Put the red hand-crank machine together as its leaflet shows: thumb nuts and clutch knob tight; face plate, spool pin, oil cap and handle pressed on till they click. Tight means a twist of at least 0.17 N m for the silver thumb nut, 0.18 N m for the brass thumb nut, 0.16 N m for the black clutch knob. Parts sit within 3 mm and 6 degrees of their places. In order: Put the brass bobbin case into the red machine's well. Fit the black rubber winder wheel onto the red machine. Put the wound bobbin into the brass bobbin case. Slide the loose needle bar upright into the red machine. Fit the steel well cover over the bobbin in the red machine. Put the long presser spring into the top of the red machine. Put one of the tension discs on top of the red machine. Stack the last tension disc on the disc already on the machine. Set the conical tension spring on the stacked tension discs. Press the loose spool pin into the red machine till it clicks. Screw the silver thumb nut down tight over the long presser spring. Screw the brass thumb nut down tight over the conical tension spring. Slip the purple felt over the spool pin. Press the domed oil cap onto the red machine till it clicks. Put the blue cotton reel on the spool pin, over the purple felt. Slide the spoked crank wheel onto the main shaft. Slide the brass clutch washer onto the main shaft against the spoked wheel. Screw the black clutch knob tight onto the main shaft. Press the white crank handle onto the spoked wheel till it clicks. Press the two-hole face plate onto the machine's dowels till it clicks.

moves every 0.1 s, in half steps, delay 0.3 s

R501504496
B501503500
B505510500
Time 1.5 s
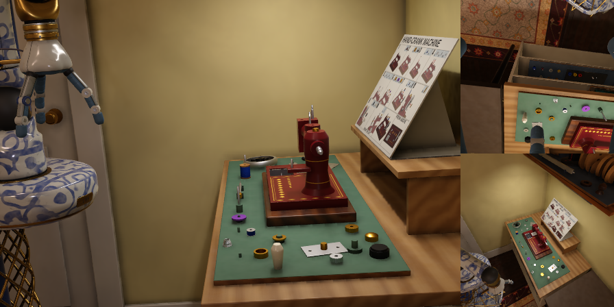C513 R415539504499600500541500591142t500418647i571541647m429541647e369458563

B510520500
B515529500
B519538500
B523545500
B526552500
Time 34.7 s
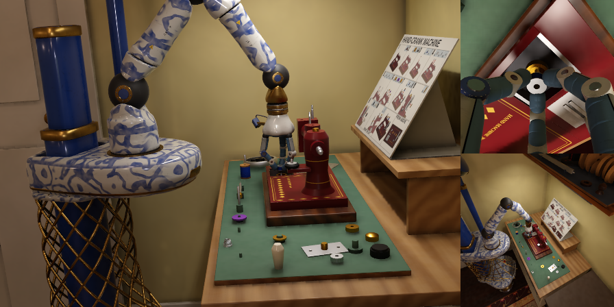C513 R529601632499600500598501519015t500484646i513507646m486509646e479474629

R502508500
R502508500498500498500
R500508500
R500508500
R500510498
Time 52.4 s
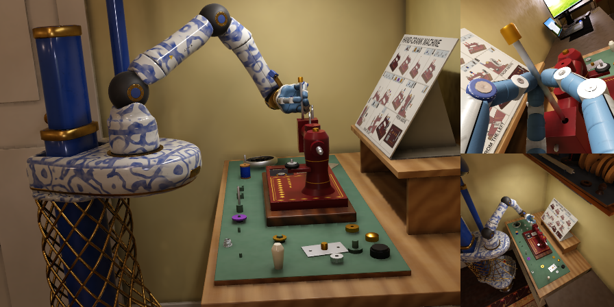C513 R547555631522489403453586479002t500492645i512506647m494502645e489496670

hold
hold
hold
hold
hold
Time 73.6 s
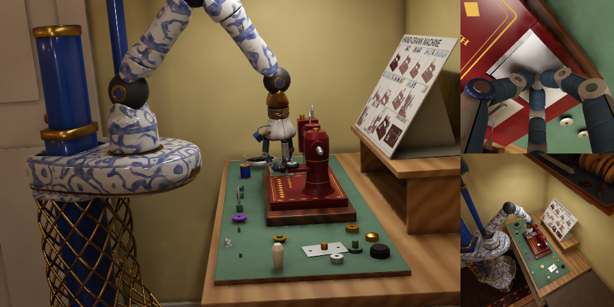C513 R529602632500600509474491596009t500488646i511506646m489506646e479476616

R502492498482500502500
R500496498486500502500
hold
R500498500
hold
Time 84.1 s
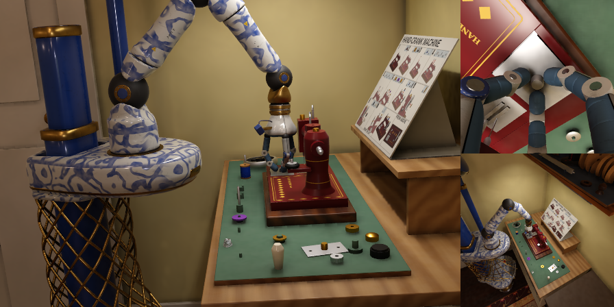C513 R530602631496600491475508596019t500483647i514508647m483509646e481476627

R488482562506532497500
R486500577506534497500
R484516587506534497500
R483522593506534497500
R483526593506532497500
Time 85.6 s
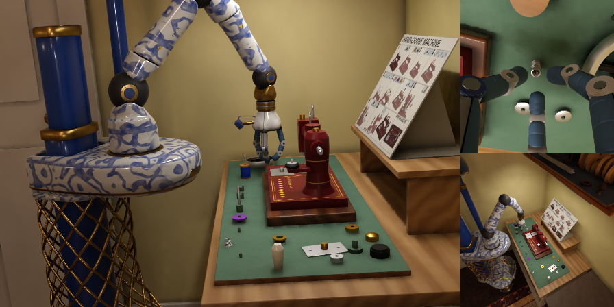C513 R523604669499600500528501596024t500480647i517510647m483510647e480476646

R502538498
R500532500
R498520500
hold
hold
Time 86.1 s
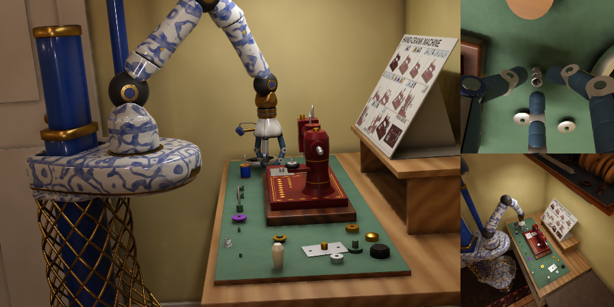C513 R523610669499600500528501596024t500480647i517510647m483510647e483479647

hold
Rt500506500i495497500m505497500
hold
Rt500506500i495497500m505497500
Rt500506500i494497500m505497500
Rt500506500i495497500m505497500
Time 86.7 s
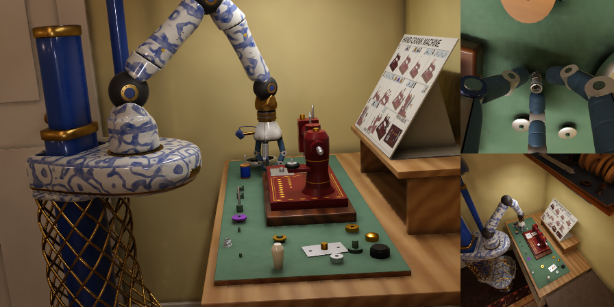C513 R523612669499600500528500596019t500483647i515509647m485509647e485480648

Rt500502499i494497499m503498499
Rt500504497i494497496m506497496
Rt500508495i490494493m510494493
Rt500511494i487492491m514493491
Ri487493492m513493492
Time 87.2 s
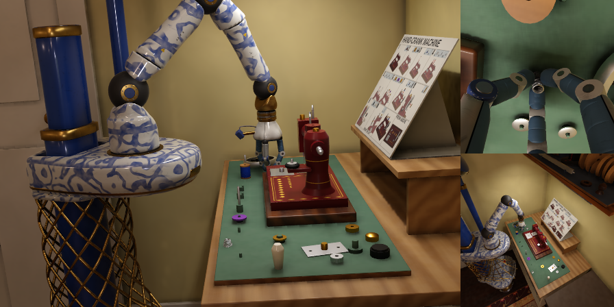C513 R523612669499600500528500596009t500488648i511506648m489506648e485480648

Rm513493493
hold
hold
R500482500
R502464498
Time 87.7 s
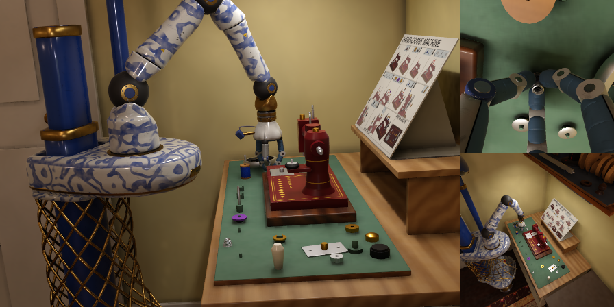C513 R523612669499600500528500596007t500489646i510506647m489506646e485480648

R503448495500502500500
R507438491500506500500
R517426479500508500500
R529418464500510500500
R538418452500510500500
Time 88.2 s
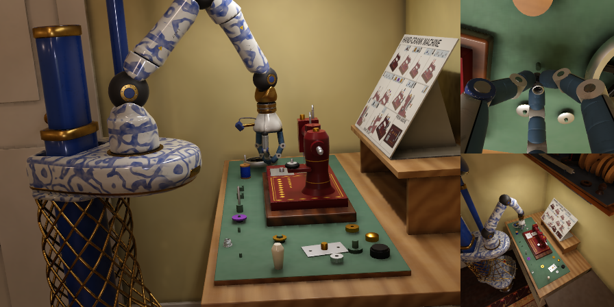C513 R524604668499600500529500596007t500489646i510506647m489506646e481477646

R541422448500510500500
R545424445500510500500
R545426443500510502500
R545428443498510502500
R545426445498510500500
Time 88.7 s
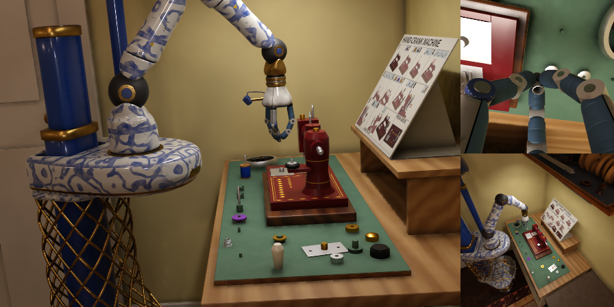C513 R533583657500600500538500593007t500489646i510506647m489506646e472469639

R545426445500510500500
R545426443500510500500
R547428443500510500500
R545434445498510500500
R536458455498508500500
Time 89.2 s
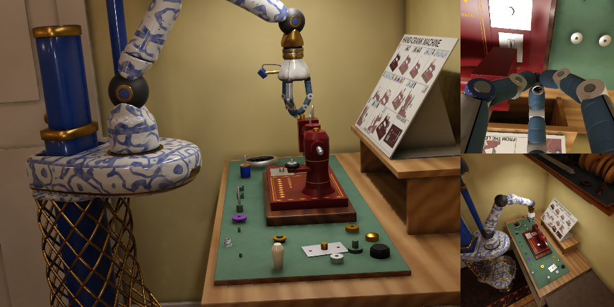C513 R544563643499600500546500589007t500489646i510506647m489506646e470468633

R528482466
R516496482500502498500
R505500493
hold
hold
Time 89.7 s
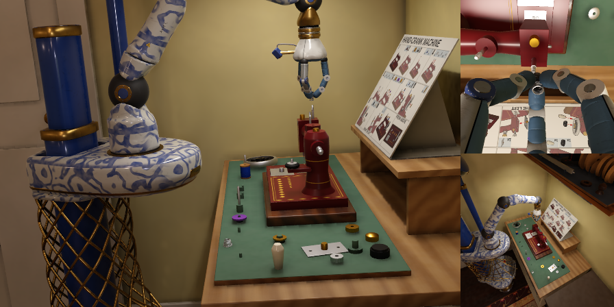C513 R554551631499600500552501585007t500489646i510506647m489506646e474470629

hold
R498504498
R495508497
R495510497t500509496i488492493m514494493
R498510498
R498510500
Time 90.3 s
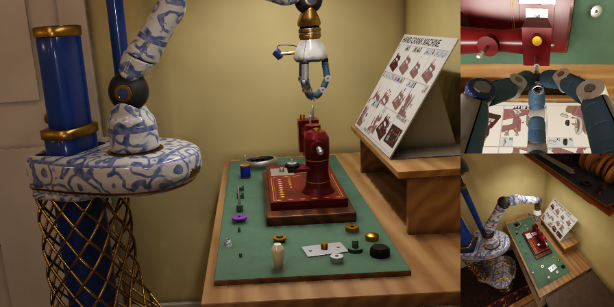C513 R554552630500600500552500585007t500489646i510506647m489506646e474470629

R500510500
R500510500
R500512500
R500512500
R500510500
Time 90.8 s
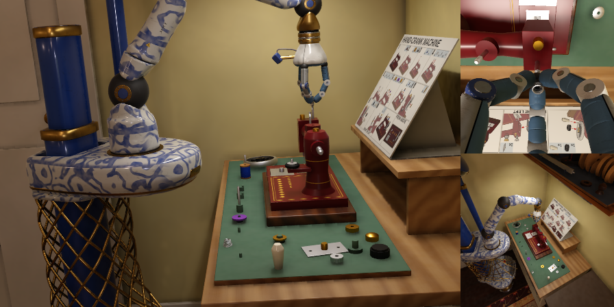C513 R553555630500600500552500585007t500489647i511505647m490506647e474470629

R500510500e503502506
R500510498i487494492m513493492e503502506
R498510500e503502504
R500498500e500500498
hold
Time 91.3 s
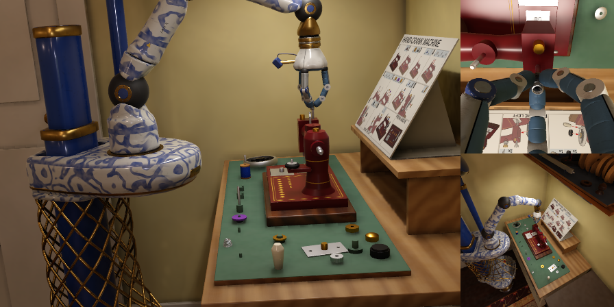C513 R553557630500600500552500585007t500489647i511505647m490506647e475471629

R500500500
hold
hold
hold
hold
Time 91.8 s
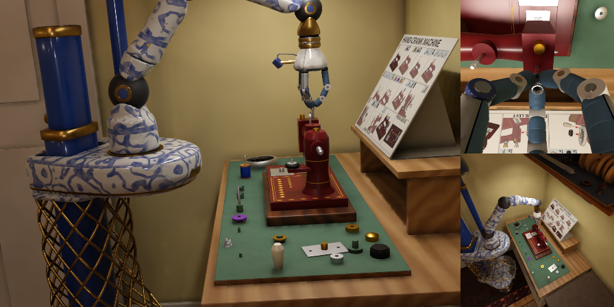C513 R553557630500600500552500585007t500489647i510505646m490506646e475471629

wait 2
R500504500
R500508500
R500512500
R500498500
Rt500510495i487495494m512493494
R500500500
hold
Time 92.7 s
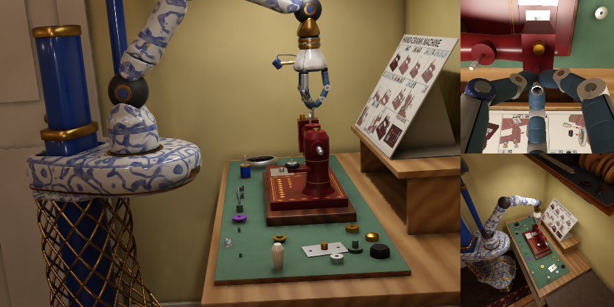C513 R553558630500600500552500585007t500489647i510505646m490506646e475471629

hold
hold
hold
hold
Ri488493493m514493492
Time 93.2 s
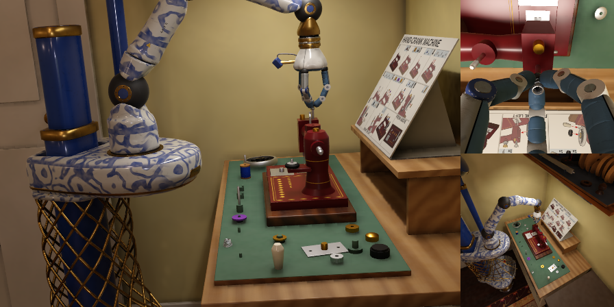C513 R553557630500600500552500585007t500489646i510506646m489506647e475471629

hold
hold
hold
hold
hold
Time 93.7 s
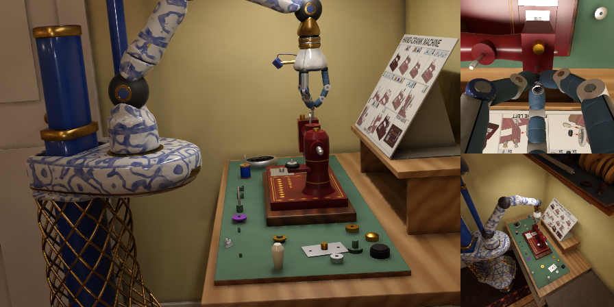C513 R553558630500600500552500585007t500489646i510506647m489506647e475471629

R498500500
R498504500
R498506500
R500510500
R500510500
R498512500
R498512500502502500500
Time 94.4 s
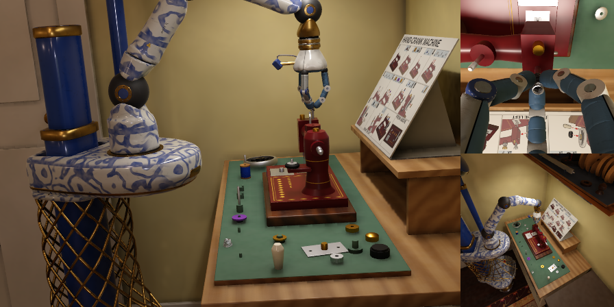C513 R553558630500600500552500585007t500489646i510506647m489506647e475471629

R500510500
R500510500
R498512500
R498510500
hold
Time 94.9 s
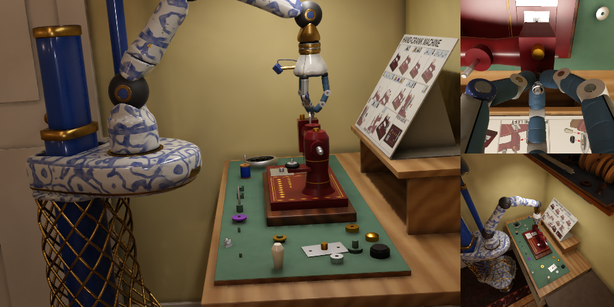C513 R553562630500600500553500585007t500489646i510506647m489506647e476472629

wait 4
Rm513494492
Rt500504498i494497497m507497497
Rt500499500i500500501m500500501
Ri501500500m499500500
Rt500499500i501501500m499501500
Rt500498500i502501499m499501499
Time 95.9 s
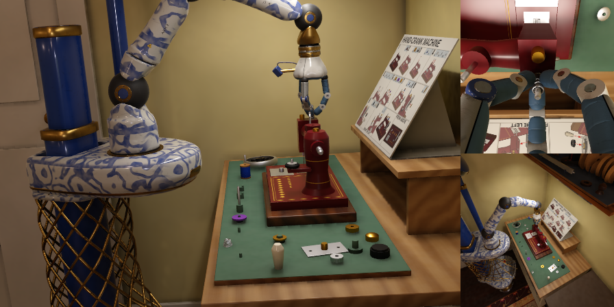C513 R553563630500600501553500585008t500489647i510506647m489506647e476472629

Rt500497499i503502499m498502499
Rt500496499i503502499m497502499
Rt500497500
Rm499501500
hold
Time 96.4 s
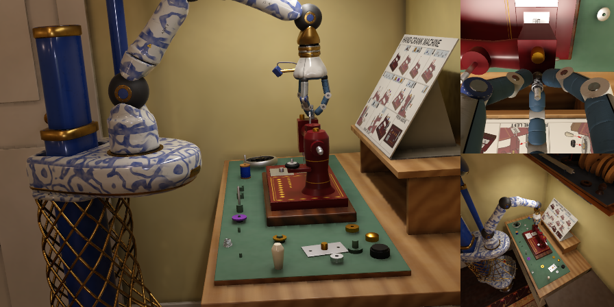C513 R553563630500600500553500585014t500485646i513508646m486508647e476472629

hold
R500482502t500496500i504502501m497502500
R497470510t500490500i508505501m492504500
R488478542t500490500i509505500m491505500
R480496575
R478518590
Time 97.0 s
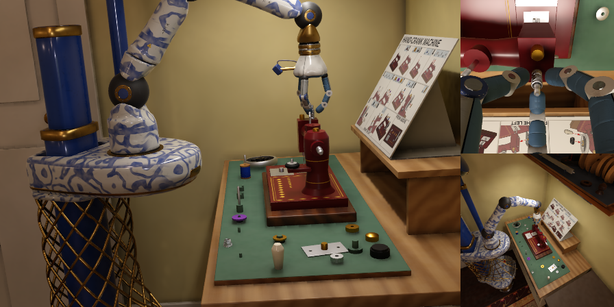C513 R553561630500600500553500585022t500481647i516510646m484510646e476472629

R476536590
R479552582500500502500
R480564573
R483574565
R486580558
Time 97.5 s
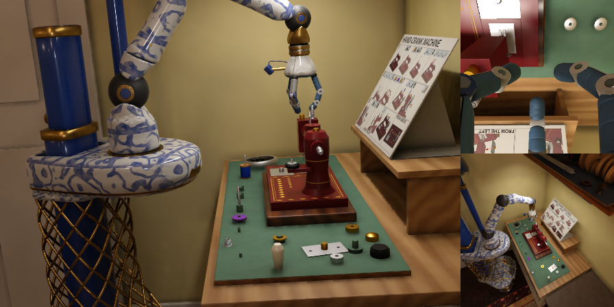C513 R548564650500600500553500585040t500472647i524514646m476514646e474470635

R487586548
R489590536
R493594521
R497594508
R498578502
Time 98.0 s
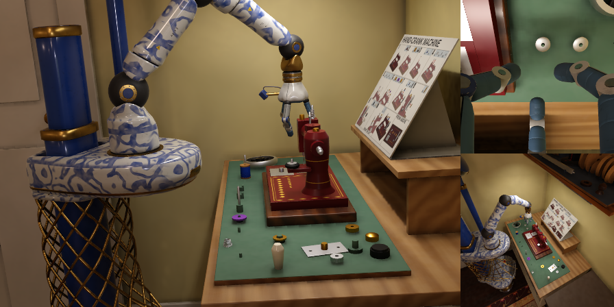C513 R544586666499600500553501585040t500472647i524514646m475514646e480475642

R500554500
R500528498
hold
hold
hold
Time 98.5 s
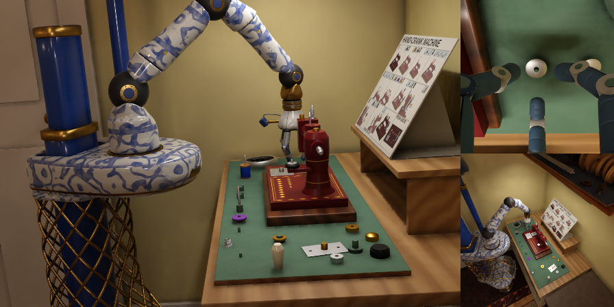C513 R543606668499600500553500585040t500472647i524514646m475514646e489485646

hold
hold
R502514500498500500500
R502530500
R502538502
R500534500
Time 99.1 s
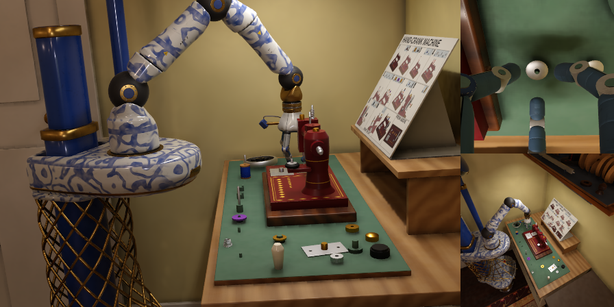C513 R543606668499600500553500585040t500472647i524514646m475514646e490485646

R498520500
R500506500
hold
hold
Rt500505500i497498500m504498500
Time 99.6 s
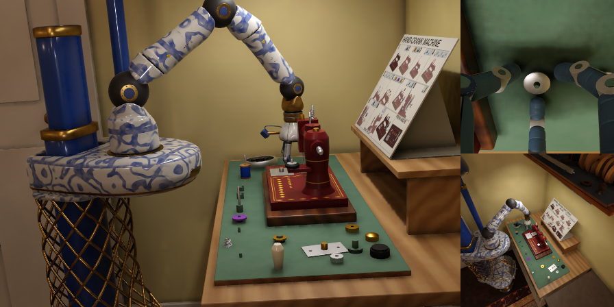C513 R543614668499600499553501585040t500472647i524514646m475514646e493490648

R498500500
Rt500505500i497498500m504498500
Rt500505500i496498500m504498500
Rt500505500m504498500
Rt500505500i496498500m504497500
Rt500500499i496498500m504497500
Rt500499500m500499500
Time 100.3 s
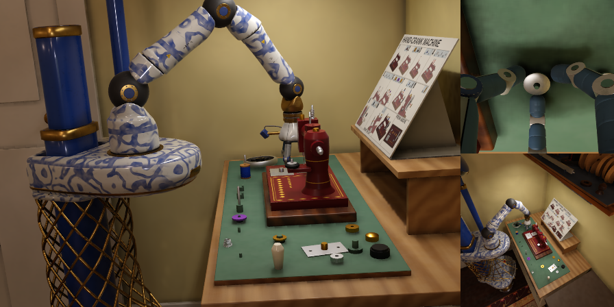C513 R543614668499600499553501585030t500478647i521512646m480512646e493490648

Rt500504499i498499499m503498498
Rt500508497i495497497m507496496
Rt500509497i493496497m510495496
Rt500507497i495496497m507496497
Rt500506498
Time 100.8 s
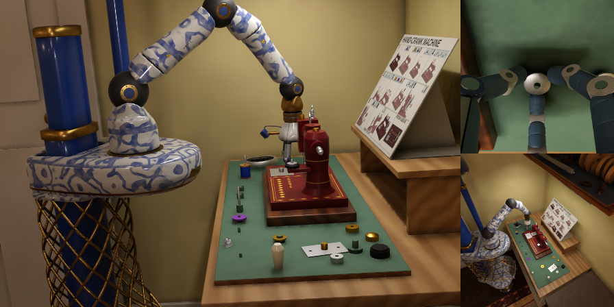C513 R543614668499600499553501585025t500480647i518510647m481510647e493490648

Ri494497497
hold
hold
hold
hold
